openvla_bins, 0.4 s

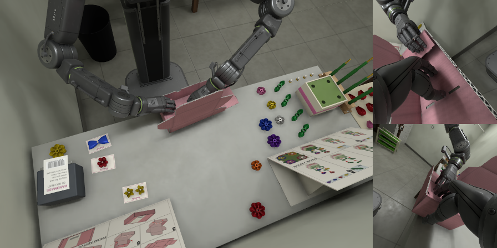R -98 -66 839, 14 24 96, 94 -34 -6, 65, tips 13 4 106, 18 80 106, 4 84 105, -10 84 102, -24 79 90. L 42 -89 891, -8 38 92, 89 -39 24, 45, tips 13 -10 104, 18 -67 105, 3 -68 105, -11 -68 102, -23 -70 92. Base. Camera 1584, 7 -37 -93

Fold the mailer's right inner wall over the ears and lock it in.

134 131 128 130 133 102 198 128 129 128 128 128 128 128 128 128 128 127 128 128 128 128 128 128 128 128 128 128 96 128 128 128 128 128 128 128 129 128 128 128 128 128 128 128 128 128 128
